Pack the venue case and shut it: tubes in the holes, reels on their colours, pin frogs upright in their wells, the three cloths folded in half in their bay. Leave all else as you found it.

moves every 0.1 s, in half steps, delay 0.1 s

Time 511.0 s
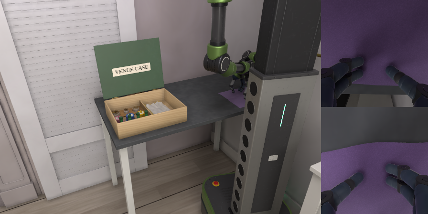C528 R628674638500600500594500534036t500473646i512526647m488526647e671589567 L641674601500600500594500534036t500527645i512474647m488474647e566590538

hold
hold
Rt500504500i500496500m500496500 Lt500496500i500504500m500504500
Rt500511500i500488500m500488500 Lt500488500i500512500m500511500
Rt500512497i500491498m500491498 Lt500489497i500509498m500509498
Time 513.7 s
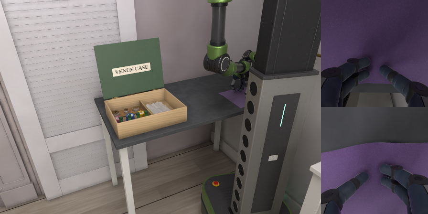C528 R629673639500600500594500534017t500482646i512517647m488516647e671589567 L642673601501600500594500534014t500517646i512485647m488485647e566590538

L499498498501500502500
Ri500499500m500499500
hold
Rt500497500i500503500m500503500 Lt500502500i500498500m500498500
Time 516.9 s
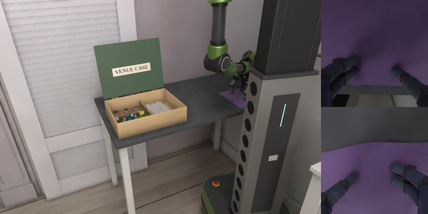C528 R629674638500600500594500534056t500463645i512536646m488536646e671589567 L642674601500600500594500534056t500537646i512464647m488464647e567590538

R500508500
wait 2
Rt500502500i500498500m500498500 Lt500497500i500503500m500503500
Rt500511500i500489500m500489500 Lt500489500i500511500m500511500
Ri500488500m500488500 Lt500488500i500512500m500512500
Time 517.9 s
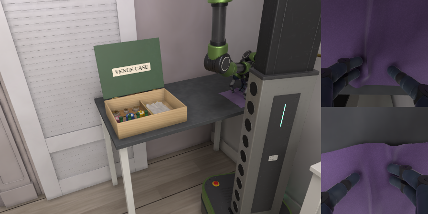C528 R629674639500600500594500534046t500467645i512529646m488532646e671589568 L642674601500600500594500534040t500528645i512473646m488469646e567590538

Rt500527488i500477493m500472492 Lt500480491i500517494m500524493
Rt500514495m500481495 Lt500520509i500488505m500489505
Rt500500504i500495501m500494501 Lt500527511i500482506m500482506
Rt500494507i500501503m500501503 Lt500527510i500482506m500482506
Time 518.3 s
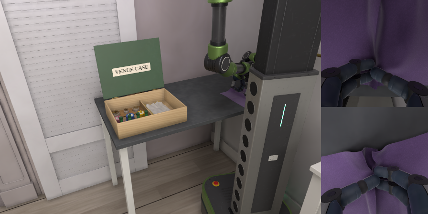C528 R629675639500600500594500534000t500500634i512507640m488507640e671589568 L642675601500600500594500534000t500505638i512490642m488491642e567590538

Rt500492507i500503504m500504504 Lt500512503m500487503
Rt500495504i500502502m500502502 L499502498t500508502i500492502m500492502
Rt500499502i500500501m500500501 Lt500506501m500493501
Ri500499501m500499501
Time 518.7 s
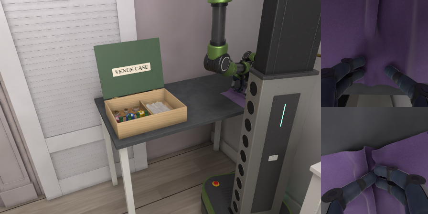C528 R628675638500600500594500534000t500493641i512508643m488508643e671589568 L642674601500600501594500534032t500526646i512476647m488476647e567590538

Rt500502500 L499504498m500496501
Ri500499501m500499501 Lt500503500
Rt500500501i500501501m500500501 Li500497500m500498501
Rt500498501i500502501m500502501 Lt500502500
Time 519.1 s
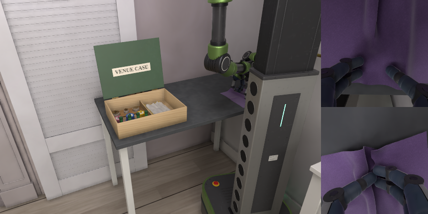C528 R629675638500600500594500534000t500495642i512506644m488507644e671589568 L642674601500600500594500534037t500528646i512474647m488473647e567590538

R499498498t500497502i500503502m500503502 L498502497t500500499i500498500m500499500
R499494498t500496502 L497498495t500499500i500499500m500500501
R499490498i500503502m500503502 L497496495
R499488498 L497494495t500497500i500502500
R499488498 L498494497i500503500m500501500
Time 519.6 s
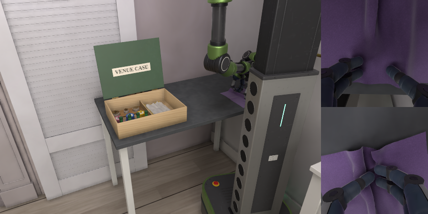C528 R629674639500600500594500534001t500491644i512509646m488509646e671589567 L642674601500600500594500534037t500528646i512473647m488473648e567590538

Rt500499501 Lm500502499
Ri500501500m500501500 Lm500503499
Rt500490501i500509501m500509501 Lm500502499
Rt500485501i500515501m500514501
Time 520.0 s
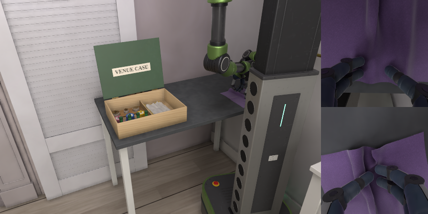C528 R628673638500600500594500534003t500490645i512510646m488510646e671589567 L642673601500600500594500534033t500526646i512476647m488475647e566590538

Rt500486500
Rt500489500i500508500m500508500
Rt500493500
Rt500495500
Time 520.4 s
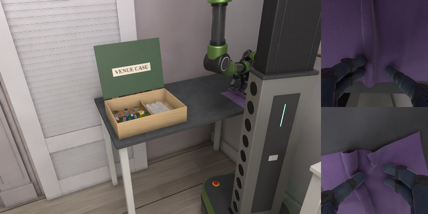C528 R628673639500600500594500534032t500474645i512523647m488523647e671589567 L642673601500600500594500534032t500526646i512476647m488476647e566590538

Rt500499500
Rt500496500i500506500m500506500 Lt500505500i500495500m500495500
Rt500497500 Lt500509500i500491500m500491500
Lt500508500
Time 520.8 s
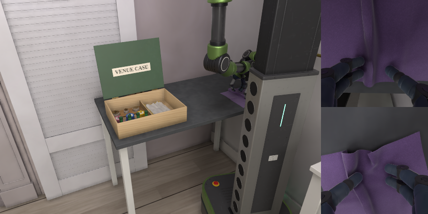C528 R628673638500600500594500534039t500470645i512527647m488527647e671589567 L642673601500600500594500534037t500528646i512473647m488474647e566590538

hold
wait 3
L499498498
R499498498 L499496498
R499496498
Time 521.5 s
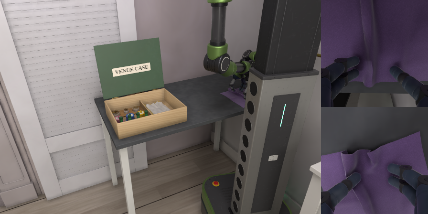C528 R628673638500600500594500534044t500469645i512530647m488530647e671589567 L642673601500600500594500534050t500534646i512467647m488467647e566590538

R499492498 L501494497
R501490497 L501490497
R501486497 L501486497
R501482497 L499480498
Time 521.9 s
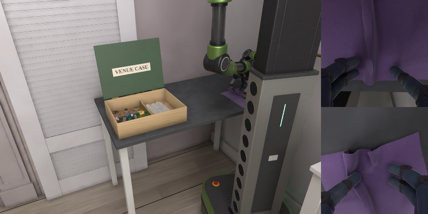C528 R628672639500600500594500534044t500469645i512530647m488530647e671589567 L642672601500600500594500534050t500534646i512467647m488467647e566590537

R501476497 L500476500
R500470500 L500470500
R500466500 L499468498
R500464500 L499466498
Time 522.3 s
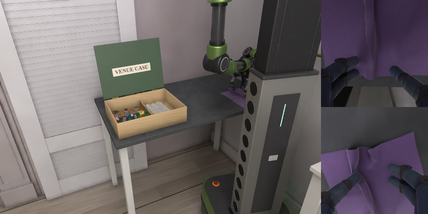C528 R628668638500600500594500534044t500469645i512530647m488530647e671589565 L642668601500600500594500534050t500534646i512467647m488467647e565590537

R499466498 L499466498
R499470498 L501470497
R499474498 L501474497
R501482497 L501482497
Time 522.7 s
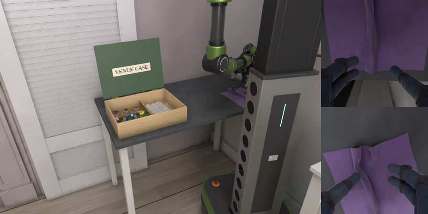C528 R628662639500600500594500534044t500469645i512530647m488530647e672590564 L642662601500600500594500534050t500534646i512467647m488467647e564590536

R501488497 L499488498
hold
R499496498
L502498499
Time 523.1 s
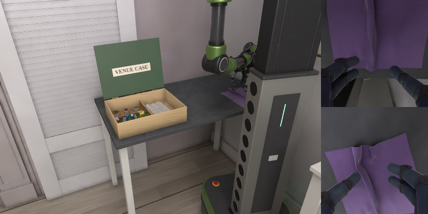C528 R629660638500600500594500534044t500469645i512530647m488530647e672590564 L642660601500600500594500534050t500534646i512467647m488467647e564590535

hold
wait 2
L498500497
R493500497 L493500497
R486500492 L486500492
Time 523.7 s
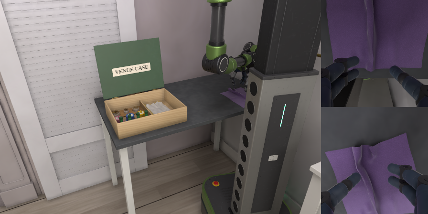C528 R628660638500600500594500534044t500469645i512530647m488530647e672590564 L642660601500600500594500534050t500534646i512467647m488467647e564590536

R470500485501500502500 L474500488499500503500
R459500478499500503500 L463500481498500504500
R444502473 L451502476499500505500
R436504471498500504500 L441504472499500505500
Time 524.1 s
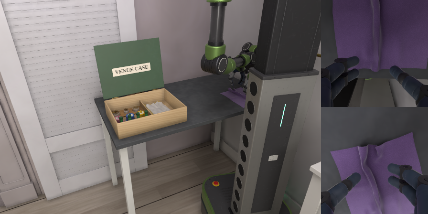C528 R624660637499600500594501534044t500469645i512530647m488530647e672590563 L638660599499600500594501534050t500534646i512467647m488467647e562590533

R431506467499500505500 L436508471499498505500
R431510467 L436512471497500507500
R434516468499500505500 L440522471
R438524470 L450530474499500505500
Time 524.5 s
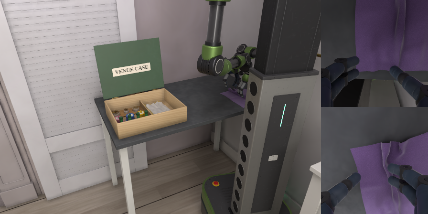C528 R613662632497600499594503534044t500469645i512530647m488530647e670590563 L628662595496600499594505534050t500534646i512467647m488467647e556589527

R454538478 L465544484
R476550487499500503500 L480550491
R492552495 L495548496
R501544497 L502540499
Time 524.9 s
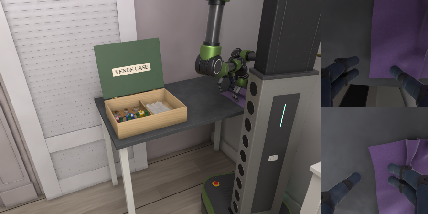C528 R604667628496600498594504534044t500469645i512530647m488530647e668589565 L620668592493600498594507534050t500534646i512467647m488467647e554588523

R502530499 L502530499
R502518499 L502520499500500500500
hold
R499506498 L498508497
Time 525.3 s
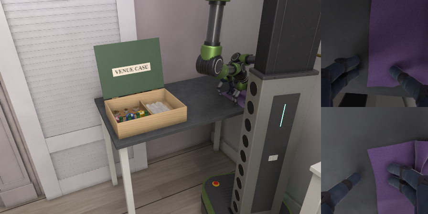C528 R604674628495600498594505534044t500469645i512530647m488530647e667589567 L621674592494600498594507534049t500533645i512467647m488467647e555589525

R498506497 L495508496
R495504496 L494508494t500502501
R491504493 L491506493
R486504492m500499500 L489506493t500502501
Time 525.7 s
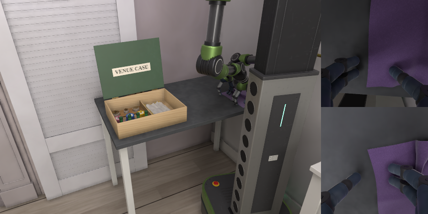C528 R604674628496600498594504534045t500469645i512531647m488531647e667589567 L621674592494600499594506534049t500533645i512467647m488467647e555589525

R483506491 L488508491t500502501
R482506490i500496500m500496500 L488508491
R482506490i500492500 L488508491
R482506490i500489499m500497499 L486508492
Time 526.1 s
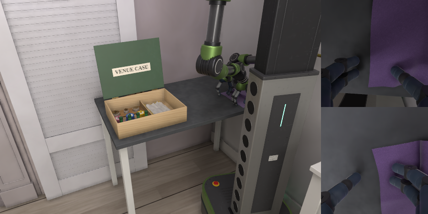C528 R602674627496600499594504534049t500469645i512538647m488532647e666589567 L620674591495600499594505534052t500536646i512467647m488467647e554588523

R481506488i500485499 L485508490t500497500
R481506488i500482498m500499500 L485508490
R480506486i500480498m500501500 L485508490t500494500
R481506488i500479498 L484508489t500492500
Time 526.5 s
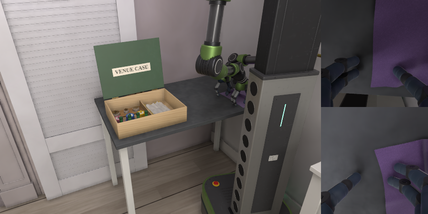C528 R599674626497600499594503534048t500469645i512539647m488529646e666589568 L619674591495600499594505534056t500540646i512467647m488467647e554588522

R483504487i500482498m500501500 L484508489t500490500
R484504489i500488498 L484508489t500489500
Ri500504501m500495501 Lt500488499
R492504491i500510501m500492500 Lt500488499
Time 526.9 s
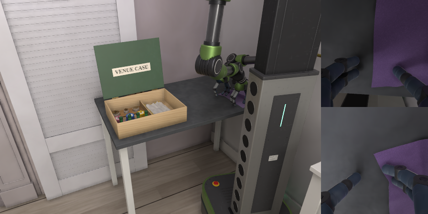C528 R596674625496600499594504534042t500469645i512519645m488537646e665589568 L617674591495600499594505534054t500539646i512467647m488467647e553588521

Ri500510502m500488500
Ri500506501m500486500 L491508493t500490499
Rm500484499
Rm500483499
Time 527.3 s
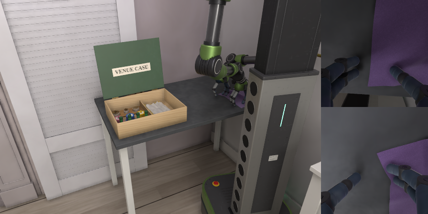C528 R596674625496600499594504535048t500469645i512528647m488539647e664589568 L617674590495600499594505534049t500534646i512467647m488467647e553588521

Ri500501500m500482498
R497506495m500483498 Lt500494499
Ri500501500m500485498 Lt500495499
hold
